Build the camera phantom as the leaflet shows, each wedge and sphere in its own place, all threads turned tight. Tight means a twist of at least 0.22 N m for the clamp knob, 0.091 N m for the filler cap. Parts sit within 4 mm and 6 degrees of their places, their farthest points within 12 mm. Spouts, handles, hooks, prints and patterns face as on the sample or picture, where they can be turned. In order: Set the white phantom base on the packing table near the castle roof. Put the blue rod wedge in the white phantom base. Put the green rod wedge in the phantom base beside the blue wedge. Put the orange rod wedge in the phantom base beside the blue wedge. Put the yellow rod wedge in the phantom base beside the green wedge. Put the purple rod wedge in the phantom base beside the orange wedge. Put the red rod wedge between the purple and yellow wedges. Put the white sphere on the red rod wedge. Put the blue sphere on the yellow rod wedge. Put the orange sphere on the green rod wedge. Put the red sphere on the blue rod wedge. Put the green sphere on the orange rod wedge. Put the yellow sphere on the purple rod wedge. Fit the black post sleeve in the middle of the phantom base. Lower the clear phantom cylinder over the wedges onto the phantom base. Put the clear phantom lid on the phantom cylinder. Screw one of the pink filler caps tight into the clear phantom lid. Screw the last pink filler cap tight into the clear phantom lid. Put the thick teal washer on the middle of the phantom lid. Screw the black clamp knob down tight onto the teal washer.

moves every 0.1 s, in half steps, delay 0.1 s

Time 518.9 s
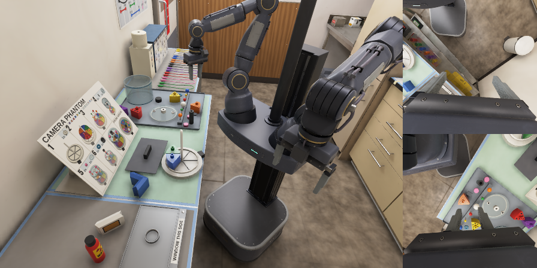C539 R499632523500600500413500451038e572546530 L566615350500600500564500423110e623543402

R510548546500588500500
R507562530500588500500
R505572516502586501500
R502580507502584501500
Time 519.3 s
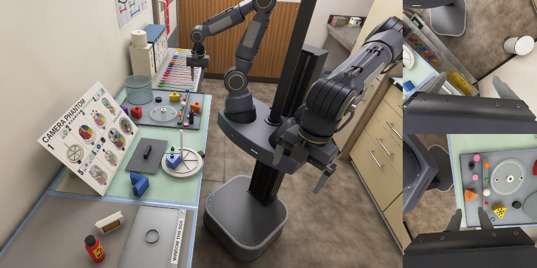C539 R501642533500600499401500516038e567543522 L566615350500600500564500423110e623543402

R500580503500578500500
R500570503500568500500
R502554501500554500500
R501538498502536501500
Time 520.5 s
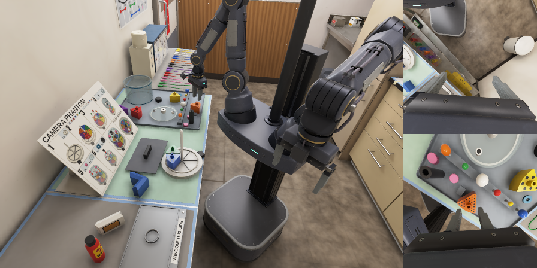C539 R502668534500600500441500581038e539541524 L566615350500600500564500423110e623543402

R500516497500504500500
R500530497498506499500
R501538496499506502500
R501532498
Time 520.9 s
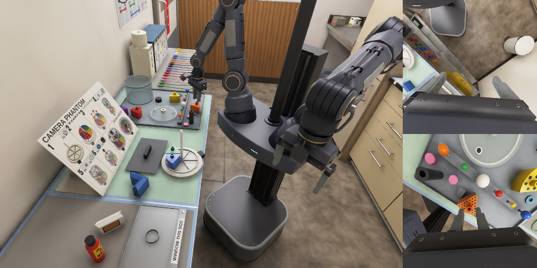C539 R501672534500600500443500582027e531543526 L566615350500600500564500423110e623543402

R501520498
R502510501500500500500
hold
hold
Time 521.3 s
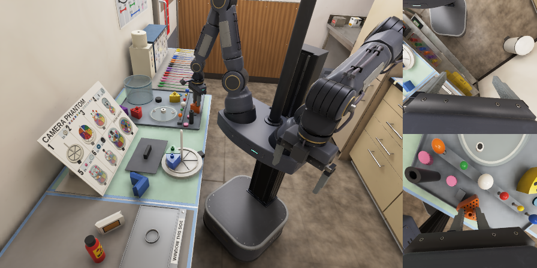C539 R501677533500600500444500583027e527544528 L566615350500600500564500423110e623543402

R500498500500500500473
hold
hold
R502500501
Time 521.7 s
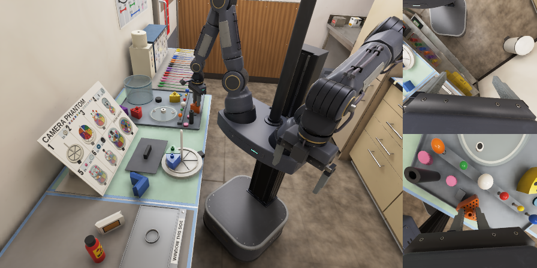C539 R501677533500600500444500583022e527544528 L566615350500600500564500423110e623543402

hold
hold
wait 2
R502488501
R502472501500496500500
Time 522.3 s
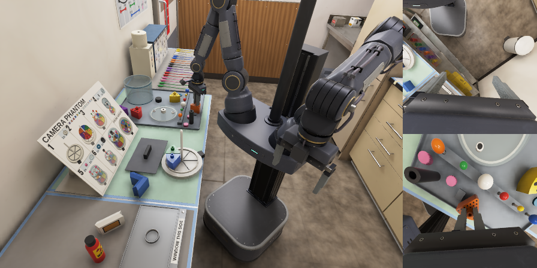C539 R501676533500600500444500583015e527544528 L566615350500600500564500423110e623543402

R502448501500478500500
R502424501500456500500
R501398498500436500500
R501378498500420500500
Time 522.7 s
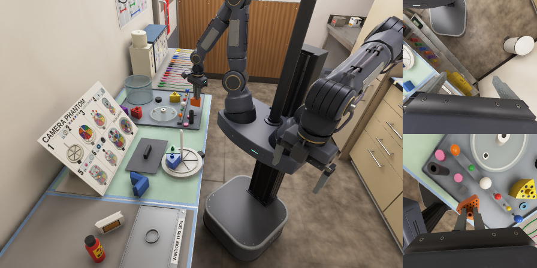C539 R501663533500600500427500568015e541540523 L566615350500600500564500423110e623543402

R501370498500412500500
R502376491498412499500
R498386476500410497500
R495404461501410498500e549526545
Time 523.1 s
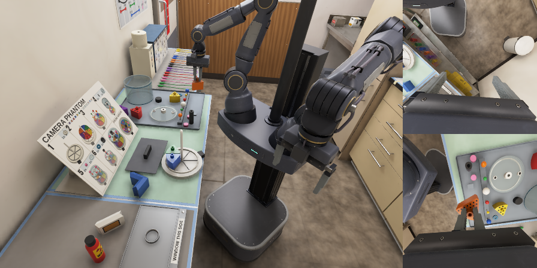C539 R501633530500600500400500500015e573544522 L566615350500600500564500423110e623543402

R492424441500410500500
R490444421498410499500
R487464402500410500500
R486480386500410500500
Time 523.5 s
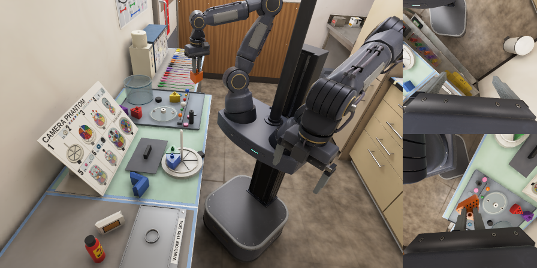C539 R499620514500600501423500436015e574548533 L566615350500600500564500423110e623543402

R486490373498412499500
R485498368498412499500
R485500365498412499500
R483500364497412500500
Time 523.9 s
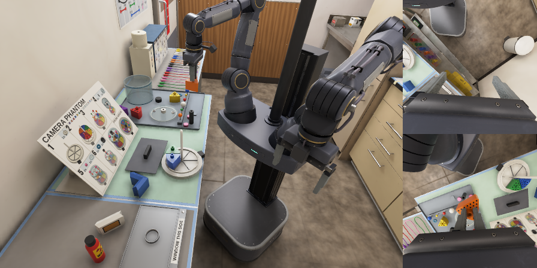C539 R496618486500600501479501402015e552545537 L566615350500600500564500423110e623543402

R484502359497410500500
R486502363497412500500
R485500362500412500500
R485500362500410500500
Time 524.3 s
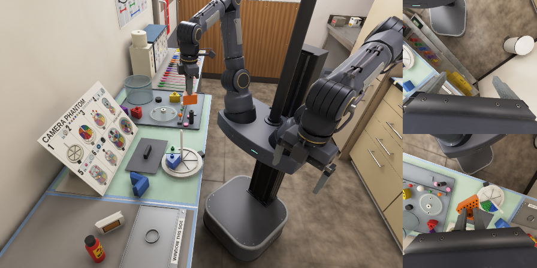C539 R492618459500600501538501408015e531543529 L566615350500600500564500423110e623543402

R485502365497412500500
R486506371497414500500
R488520385497414500500
R489538406498416499500
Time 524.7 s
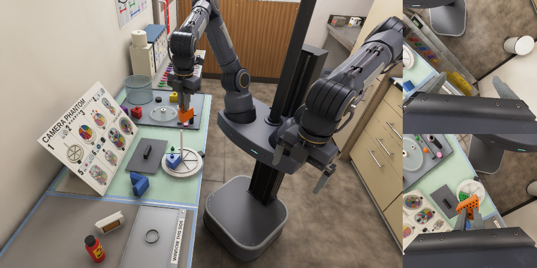C539 R489620428500600501591500458015e504550504 L566616350500600500564500423110e623543402

R492562431500414500500
R494584455499416502500
R497604478497418500500e449546468
R496616495498420499500
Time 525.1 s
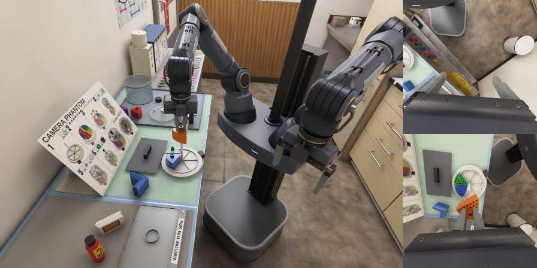C539 R487634417500600500599500513015e496556493 L566616350500600500564500423110e623543402

R499608502500428500500
R500586503499446502500
R502556501499470502500
R500532503500490500500
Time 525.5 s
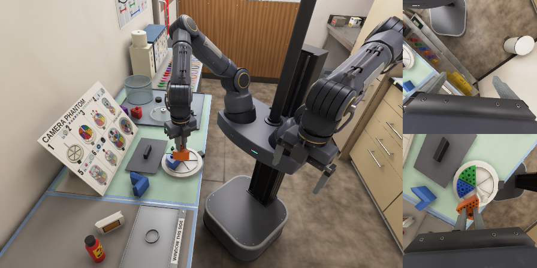C539 R487656416500600500582500557015e487566489 L566615350500600500564500423110e623543402

R500514503
R500506503
hold
hold
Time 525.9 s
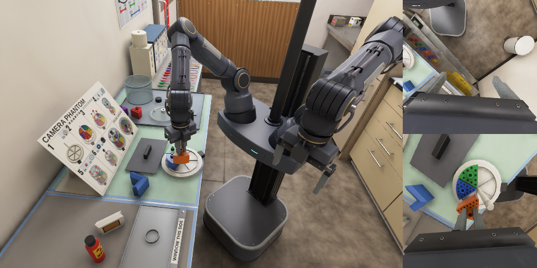C539 R487659416500600500581500559015e485568488 L566615350500600500564500423110e623543402

hold
R501508506
R503520510
R501536508
R501546506
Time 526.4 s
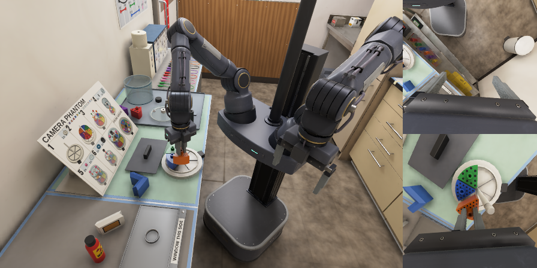C539 R487662417500600500581500559015e484569487 L566615350500600500564500423110e623543402

R500546503
R502534501
R502522501
R502514501
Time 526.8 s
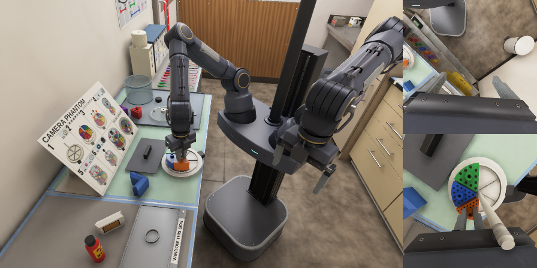C539 R487671417500600500581500559015e483572484 L566616350500600500564500423110e623543402

R502508501
hold
hold
R502502501498500499511
hold
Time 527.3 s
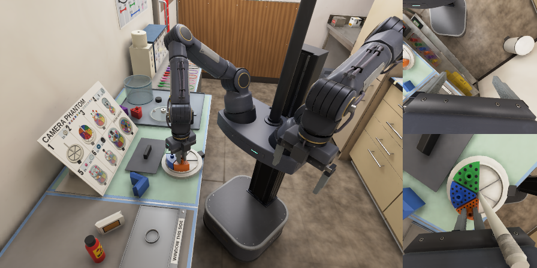C539 R487673418500600500581500559015e482573484 L566616350500600500564500423110e623543402

hold
hold
hold
hold
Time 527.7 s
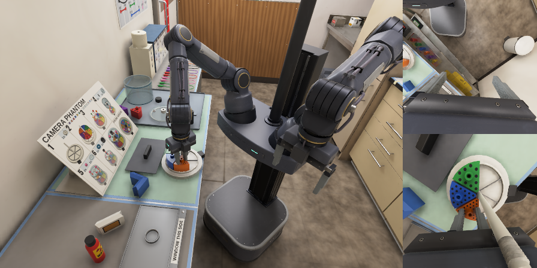C539 R487674417500600500581500559026e482573484 L566616350500600500564500423110e623543402

hold
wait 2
R500488503e498500506
R500474503e500494510
R500454503e509484514
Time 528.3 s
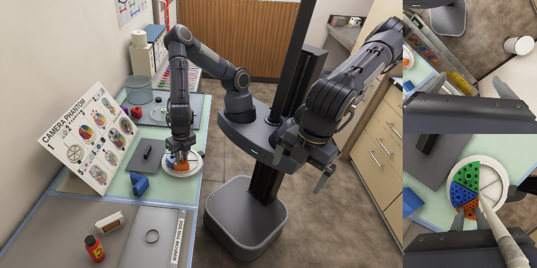C539 R487673417500600500581500559026e482573484 L566615350500600500564500423110e623543402

R505440504500502500513e515476519
R514444511500508500500
R528454519500516500500
R549476535500530500500
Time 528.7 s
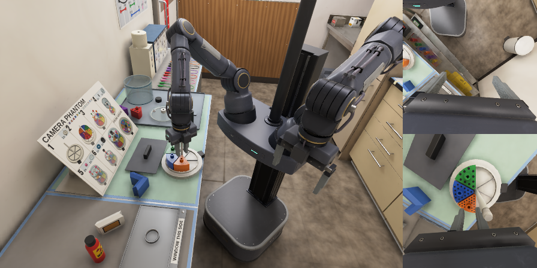C539 R488662418500600500583500556030e485568489 L566615350500600500564500423110e623543402

R564492549500544500500
R566498565500556500500
R554500577500560500500
R529500590501562498500
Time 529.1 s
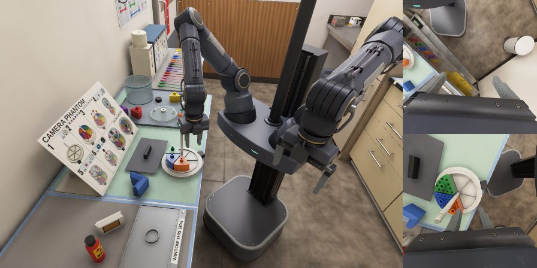C539 R500659428499600500596501528039e493558495 L566616350500600500564500423110e623543402

R501500601501564498500
R476500613500568500500
R465500624500572500500
R461500626501570498500
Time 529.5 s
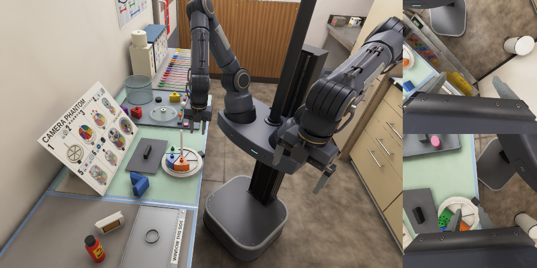C539 R502659450499600500598500479039e505550510 L566616350500600500564500423110e623543402

R461500626501570498500
R461500624500570500500
R460500625502572501500
R461500624502570501500
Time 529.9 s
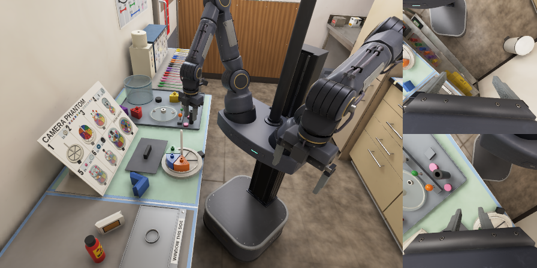C539 R493659478500600499572499431039e522545525 L566615350500600500564500423110e623543402

R460500625500570500500
R460500625501570498500
R458500627503570500500
R458502627502570501500
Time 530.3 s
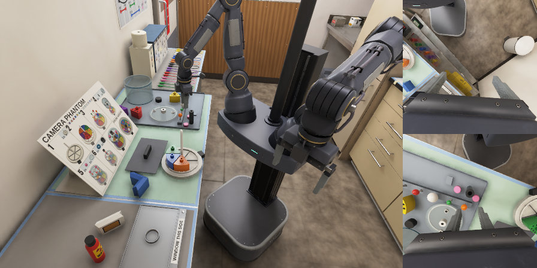C539 R485659505500600499526499403039e533543527 L566615350500600500564500423110e623543402

R459502630502572501500
R460500625503570500500
R460500625503570500500
R462502615500564500500
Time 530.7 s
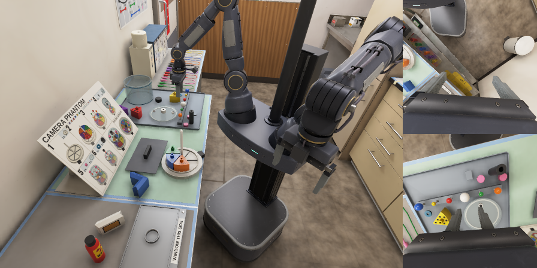C539 R476660533500600499472499404039e529543527 L566615350500600500564500423110e623543402

R467502603500558500500
R475502582502546501500
R482504559503532500500
R490516533502518501500
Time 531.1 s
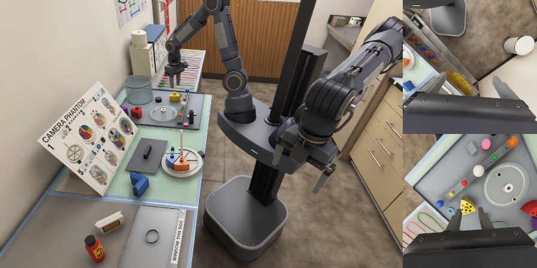C539 R469660555500600499434499425039e519547529 L566615350500600500564500423110e623543402

R496530515500508500500e476514515
R501532506
R502524501
R501512498
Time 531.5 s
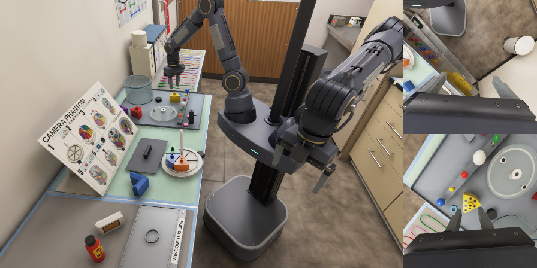C539 R468666560501600500427500431039e513550532 L566615350500600500564500423110e623543402

R503506500
R503500500
hold
hold
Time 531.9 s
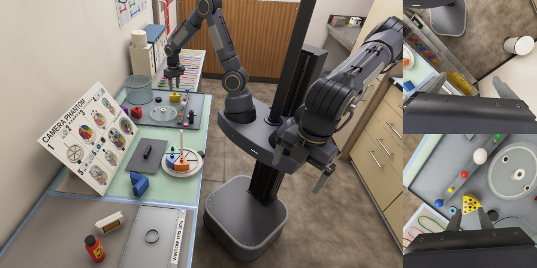C539 R468668560500600500428500431039e512551532 L566615350500600500564500423110e623543402

hold
hold
hold
R503500500
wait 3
R501506498502500501489
R501516498
R504528498
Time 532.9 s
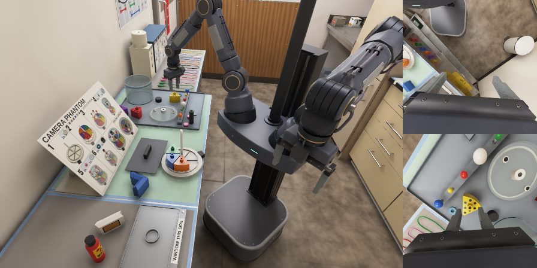C539 R468669559500600500428500431039e512551532 L566615350500600500564500423110e623543402

R503536500500502500500
R503532500
R503520500
R503508500
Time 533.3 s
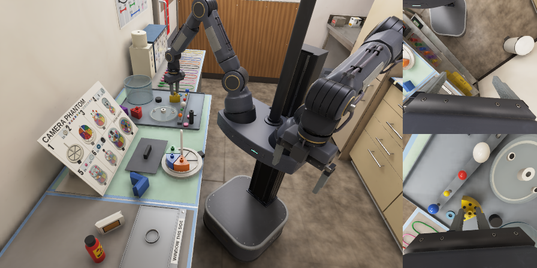C539 R468676559500600500427500432028e507554534 L566615350500600500564500423110e623543402

R503502500
hold
R502498501500500500472
hold
hold
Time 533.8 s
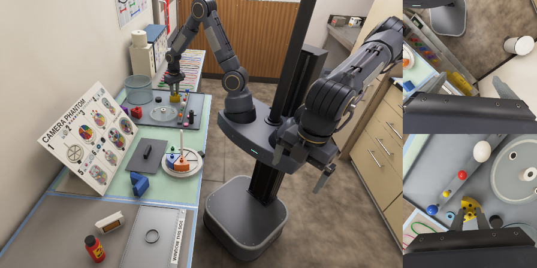C539 R468676559500600500427500432028e507554534 L566615350500600500564500423110e623543402

hold
hold
hold
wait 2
R503488500
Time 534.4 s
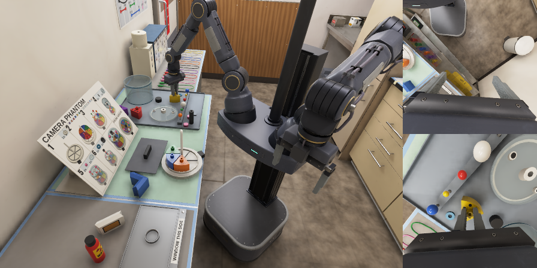C539 R468676559500600501427500432015e507554534 L566615350500600500564500423110e623543402

R503472500499496502500
R502446501499480502500
R501424498500464500500
R502412491500452500500
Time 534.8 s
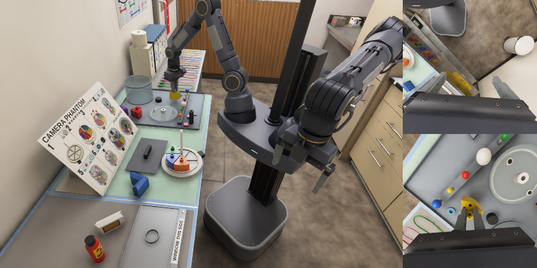C539 R468668559500600500435500424015e511552533 L566615350500600500564500423110e623543402

R505414481500446500500
R510428457500442500500
R514450433500442500500
R519466403500436500500
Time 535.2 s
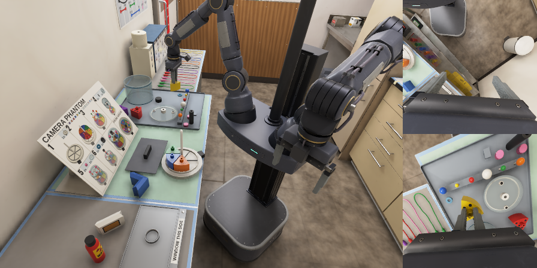C539 R469652552500600500471500404015e524545528 L566615350500600500564500423110e623543402

R520476382500432500500
R523480371500430500500
R524480367498428499500
R524480370498428499500
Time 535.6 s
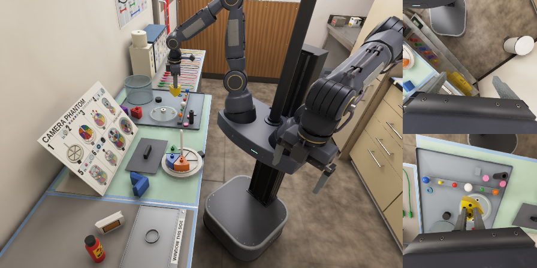C539 R473647526499600501523501403015e536542526 L566615350500600500564500423110e623543402

R524480370498428499500
R523480369498428499500
R524480367498428499500
R522480366498426499500
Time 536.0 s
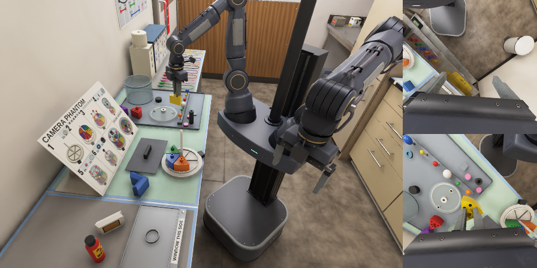C539 R478642493500600501576501434015e535542528 L566615350500600500564500423110e623543402

R522478366498426499500
R522480366498428499500
R523480364497428500500
R523482374497432500500
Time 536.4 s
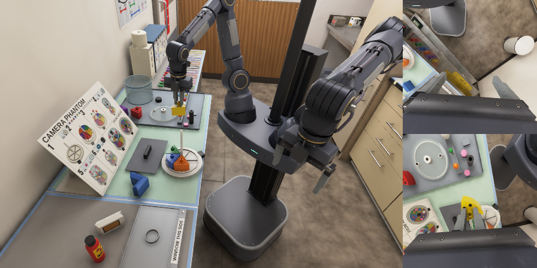C539 R482638468500600501597500477015e525544526 L566615350500600500564500423110e623543402

R521486387498436499500e421524452
R517500409500442500500e427526454
R511520436500448500500
R509546459498448499500
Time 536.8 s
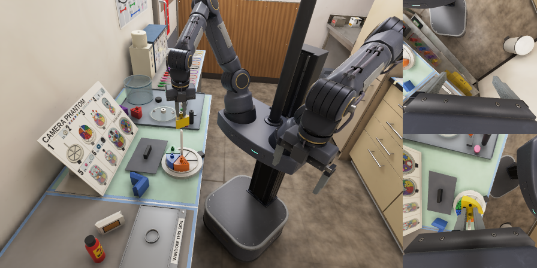C539 R486638444500600501596500529015e505550514 L566615350500600500564500423110e623543402

R506568479497448500500
R502580494497452500500
R502576501500460500500
R500556503500476500500
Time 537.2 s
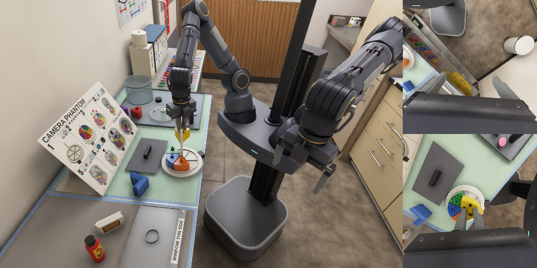C539 R486654441500600500579500561015e495556508 L566615350500600500564500423110e623543402

R502530501
R503512502
R502504504
R500500503
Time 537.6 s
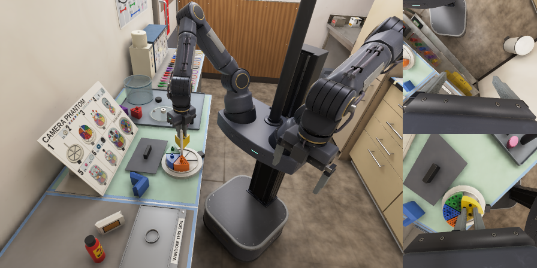C539 R486659441500600500577500564015e493558506 L566615350500600500564500423110e623543402

hold
hold
R500508500500502500500
R500522500
R500538500500502500500
